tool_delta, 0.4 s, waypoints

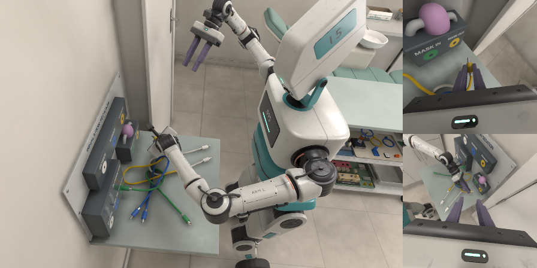R 15 622 937, -41 77 -48, -76 0 65, 39. L -108 927 789, -22 71 67, 58 -46 67, 16. Base. Camera 996, 7 74 67, 100 -10 0

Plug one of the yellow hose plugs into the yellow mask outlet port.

R500500500 L524497527522516450484 B500500500
